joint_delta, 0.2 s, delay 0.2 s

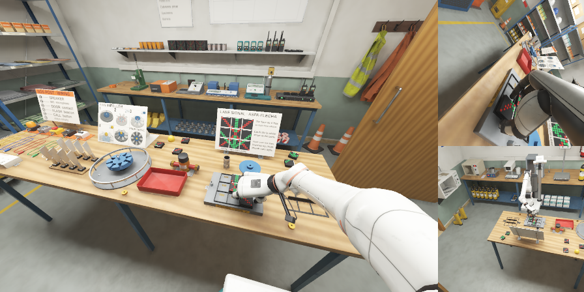R joints 0 -11 138 40 58 -150, 447 142 54, 34 4 -94, -3 100 3, 42, tips 22 23 177, 21 109 178, 9 63 96, -14 58 85, -31 57 77. Torso joints 453. Base. Camera 26 176 655, 79 18 -59, 23 -97 0

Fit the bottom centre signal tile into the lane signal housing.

R502497494491508506501t500500500i500501500m500500508r500499509l501500506 B500500500
